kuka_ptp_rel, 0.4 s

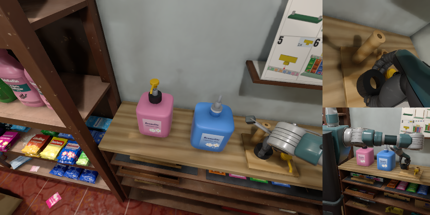R joints 61 82 -83 116 37 -73 97, 460 -409 95, 1 0 -100, 66 -75 1, 50, tips 15 13 124, 24 78 126, 6 79 125, -10 40 62, -21 39 56. Torso joints 777. Base. Camera 134 -5 651, 71 1 -71, 1 -100 0

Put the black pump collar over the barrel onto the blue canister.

PTP_REL {A1 5.09, A2 0.96, A3 5.53, A4 4.37, A5 7.58, A6 1.20, A7 -17.09}
GRIP(35.4)
SET_thumb({thumb_x 0.1, thumb_y 1.1, thumb_z -0.9})
SET_index({index_x 0.1, index_y -0.4, index_z -1.0})
SET_ring({ring_x 0.2, ring_y 0.8, ring_z -3.5})
SET_little({little_x -0.7, little_y 0.1, little_z -1.5})
